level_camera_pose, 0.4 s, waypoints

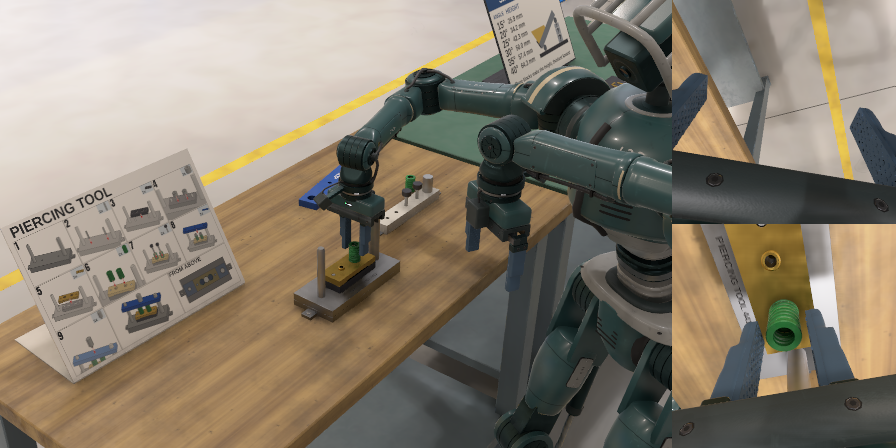R 39 960 1542, 0 100 0, -79 0 62, 33. L 241 753 1159, 0 100 0, 37 0 -93, 110. Base. Camera 1052, 0 51 86, 100 0 0
R510740636500600500421500562033 L560688540500600500537500407110 B500500500

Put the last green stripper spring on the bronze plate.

R511723639500600500419500559034
